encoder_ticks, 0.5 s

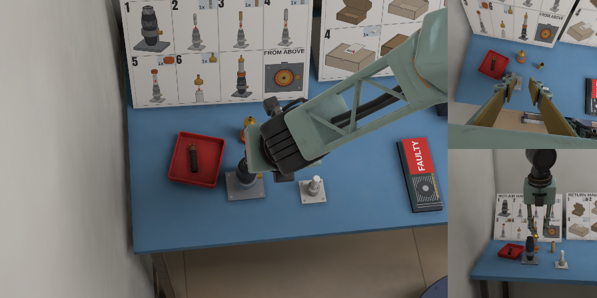R joints 23 36 119 -49 25 -69, 642 -375 174, 1 -35 -94, -100 -1 -1, 40. Torso joints 148. Camera 792 142 1362, -5 -41 -91, -99 10 1
2310,2456,3397,1492,2327,1267,40,148

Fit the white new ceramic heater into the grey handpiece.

2426,2437,3459,1978,2282,709,40,148
